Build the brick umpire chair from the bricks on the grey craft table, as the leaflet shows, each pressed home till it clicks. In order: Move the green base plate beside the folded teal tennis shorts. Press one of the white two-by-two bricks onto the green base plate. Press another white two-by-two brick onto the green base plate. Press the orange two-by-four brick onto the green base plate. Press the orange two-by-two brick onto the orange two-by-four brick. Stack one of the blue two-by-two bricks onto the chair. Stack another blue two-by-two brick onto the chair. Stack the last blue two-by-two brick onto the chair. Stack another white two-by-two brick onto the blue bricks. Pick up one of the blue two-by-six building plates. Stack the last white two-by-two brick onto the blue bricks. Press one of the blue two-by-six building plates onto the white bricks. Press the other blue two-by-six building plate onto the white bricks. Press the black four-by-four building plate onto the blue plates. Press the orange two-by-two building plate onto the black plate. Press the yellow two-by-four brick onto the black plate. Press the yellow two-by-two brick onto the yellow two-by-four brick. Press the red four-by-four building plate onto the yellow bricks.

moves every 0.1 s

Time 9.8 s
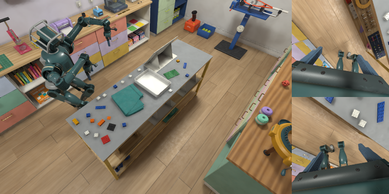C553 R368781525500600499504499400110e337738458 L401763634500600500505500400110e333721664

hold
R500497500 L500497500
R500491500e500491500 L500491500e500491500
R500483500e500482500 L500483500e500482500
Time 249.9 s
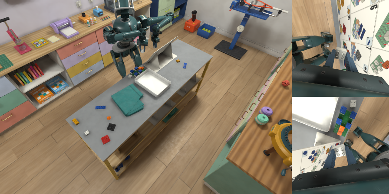C553 R489768604499600500401498512030e423711575 L525789653500600500548500412031e568732715

R517504518500498499500
R509504510
hold
hold
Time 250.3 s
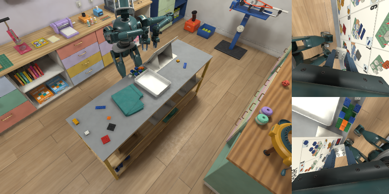C553 R495769611499600500400499509030e429711578 L525789653500600500548500412031e568732715

hold
hold
B500500499
B499501493
B498502482
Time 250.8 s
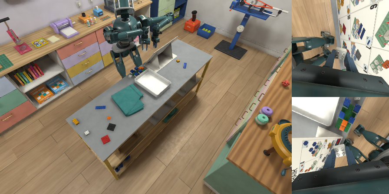C553 R495769611499600500401499510030e428711578 L525789652500600500547500412031e568732714

R500500500 B497503469
B496504458
B495506448
B495507439
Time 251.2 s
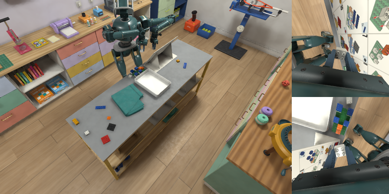C553 R486769607499600500403499522030e415711582 L521789644500600500536500407031e571732700

B494507432
B493507428
B493508425
B494508426
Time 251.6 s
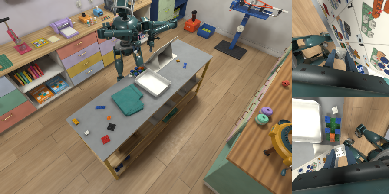C553 R469769602500600500410499543030e395711594 L512789631500600500515500401031e573732675

B494508428
B494507433
B494506439
B495505448
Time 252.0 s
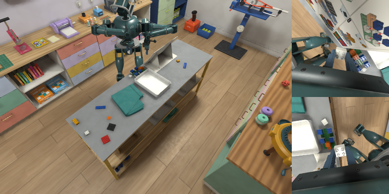C553 R453769602500600500421499561030e379711609 L500789621500600500494500400031e570732651

B496505458
B497504470
B498502482
hold
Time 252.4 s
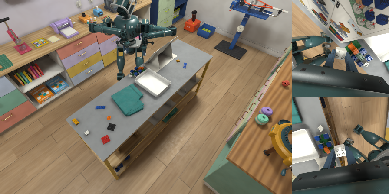C553 R446769602500600501427499569030e372711617 L495789617500600500484500401031e566732640

hold
hold
hold
hold
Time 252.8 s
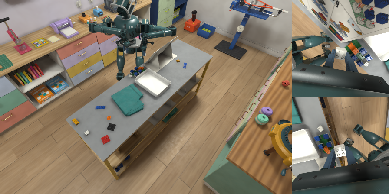C553 R446769602499600501427499569030e372711617 L495789617500600500484500401031e566732640

R489493500
R476488500
R461494500
R451505500
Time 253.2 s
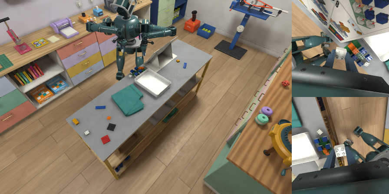C553 R436766602500600500427500569030e363711620 L495789617500600500484500401031e566732640

R444513500e451511519
R441516500e450514523
R442517500e453516526
R442519499
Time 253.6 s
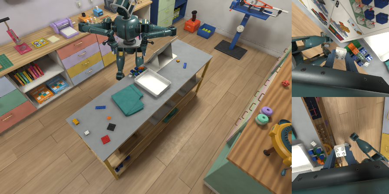C553 R410773602500600501427500569030e340717629 L495789617500600500484500401031e566732640

R443519499
R443519500
R447520500
R455520500
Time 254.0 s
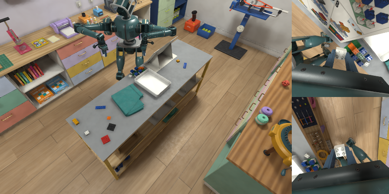C553 R385782601500600501427499569030e323727643 L494789617500600500484500401031e566732640

R468519500499500501500e485510522
R478518500e491509514
R490510500e496505506
hold
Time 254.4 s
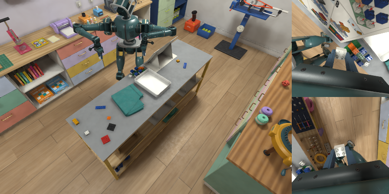C553 R375789601499600500427499569030e318732650 L494788617500600500484500401031e566732640

hold
hold
hold
hold
B500500504
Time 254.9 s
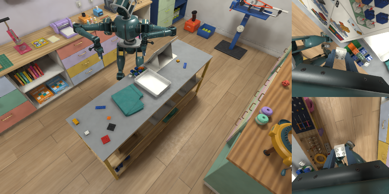C553 R375789601499600500427499569030e319731650 L495789617500600500484500401031e566732640

B500500515
B501501530
B501501544
B502501555
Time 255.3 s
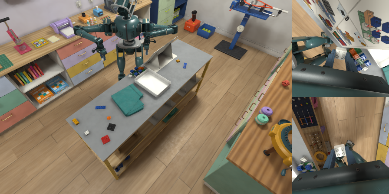C553 R386789594499600500420499560030e323731639 L503789622500600500494500400031e571732650

B502501563
B502501567
B501501568
B501501566
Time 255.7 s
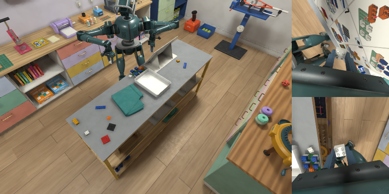C553 R408789583499600500410499543030e337731615 L517789635500600500515500401031e578732676

B501501557
B502501546
B501501534
B500500519
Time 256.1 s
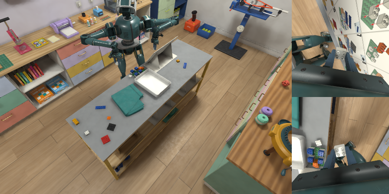C553 R423789579499600500405499531030e351731599 L525789645500600500528500404031e579732695

hold
hold
hold
hold
